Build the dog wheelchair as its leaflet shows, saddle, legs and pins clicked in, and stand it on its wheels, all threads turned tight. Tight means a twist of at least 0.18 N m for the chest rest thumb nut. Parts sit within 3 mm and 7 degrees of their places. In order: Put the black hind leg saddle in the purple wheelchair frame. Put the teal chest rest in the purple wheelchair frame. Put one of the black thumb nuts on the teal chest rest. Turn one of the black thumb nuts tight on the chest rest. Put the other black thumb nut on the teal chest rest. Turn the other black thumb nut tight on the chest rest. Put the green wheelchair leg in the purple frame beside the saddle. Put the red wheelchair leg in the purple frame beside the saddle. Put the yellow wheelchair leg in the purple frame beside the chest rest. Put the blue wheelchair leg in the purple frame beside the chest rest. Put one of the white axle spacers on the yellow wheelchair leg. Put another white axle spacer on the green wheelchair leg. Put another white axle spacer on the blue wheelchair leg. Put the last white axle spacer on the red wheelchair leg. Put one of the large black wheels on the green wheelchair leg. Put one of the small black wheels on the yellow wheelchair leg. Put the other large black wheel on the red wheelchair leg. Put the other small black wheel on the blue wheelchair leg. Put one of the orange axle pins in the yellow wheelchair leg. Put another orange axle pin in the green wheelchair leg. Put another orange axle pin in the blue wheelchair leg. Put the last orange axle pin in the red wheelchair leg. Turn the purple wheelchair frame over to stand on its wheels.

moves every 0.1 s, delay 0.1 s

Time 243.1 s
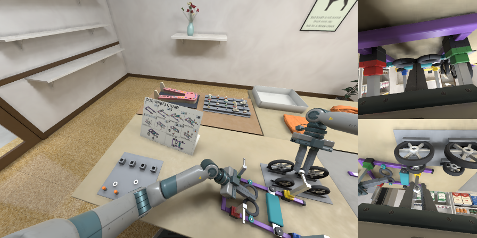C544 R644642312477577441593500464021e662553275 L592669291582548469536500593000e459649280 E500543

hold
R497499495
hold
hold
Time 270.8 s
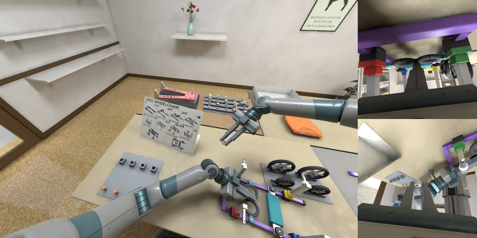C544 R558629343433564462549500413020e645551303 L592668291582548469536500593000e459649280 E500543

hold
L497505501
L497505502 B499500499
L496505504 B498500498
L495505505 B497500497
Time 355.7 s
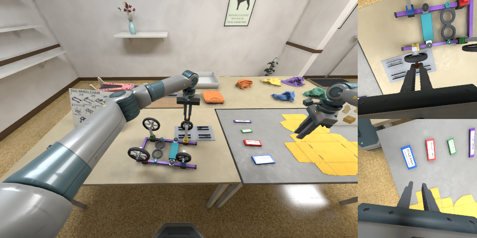C544 R663628356500600500535500594027e662545272 L513633390499600495401500511012e449567337 E500543

L499508498
L499506498
hold
hold
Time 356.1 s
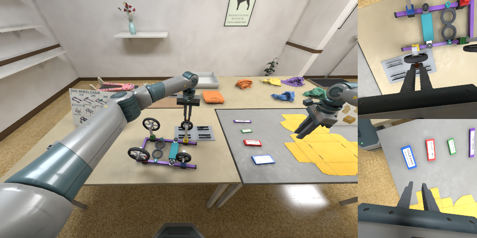C544 R663628357500600500535500594027e663545272 L513634390499600495401500510012e449568337 E500543

hold
L499501498
L499497499
L499494500
L499491502
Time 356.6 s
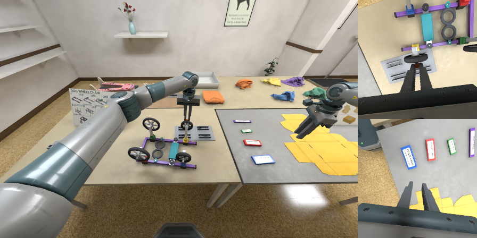C544 R663628357500600500535500594027e662545272 L513634390499600494401500510012e449568337 E500543

hold
hold
hold
hold
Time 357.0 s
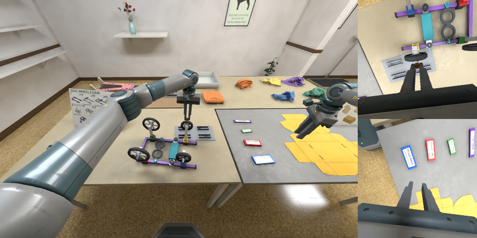C544 R663628356500600500535500594027e662545272 L513632391499600494401500510012e450567337 E500543

L499499498
L499500497
L499502497
L499505498
L499507498
L499508499
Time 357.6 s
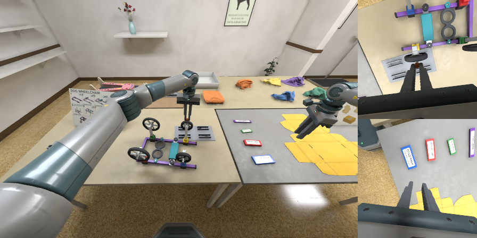C544 R663628356500600500535500594027e662545272 L513633390499600494401500510012e450567337 E500543

L499506499
hold
hold
hold
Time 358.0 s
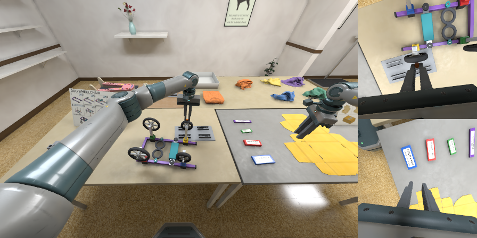C544 R663628357500600500535500594027e663545272 L514634391499600494401500510012e450568338 E500543

L499500499
L499496499
L499491501
L499489503
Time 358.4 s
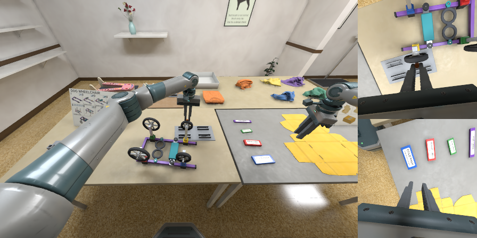C544 R663628357500600500535500594027e662545272 L514634390499600494401500510012e450568337 E500543

L499491502
L499495500
hold
hold
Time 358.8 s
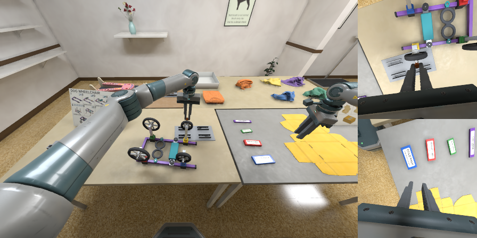C544 R663628356500600500535500594027e662545272 L514632391499600494401500510012e451566337 E500543

hold
L498500494
L498501491499500500500
L498503491
